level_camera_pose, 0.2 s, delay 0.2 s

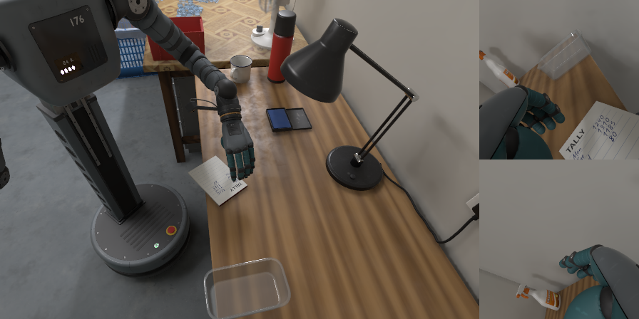R -300 317 120, 98 -8 16, 18 17 -97, 96, tips 15 -12 123, 21 106 124, 4 106 125, -13 107 122, -28 104 102. L 5 601 467, 9 94 -32, -22 33 92, 49, tips 15 -15 124, 21 -79 126, 4 -78 125, -12 -80 122, -27 -81 110. Camera 652, 3 76 64, 100 -4 0
R425579280598492516518517403096t500500500i500500500m500500500r500500500l500500500 L501650367509594468478533592049t500500500i500500500m500500500r500500500l500500500

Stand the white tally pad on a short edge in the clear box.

R425579280598491516518517403096 L486645374524582448472557577029t500490500i500512500m500510500r500512500l499509499
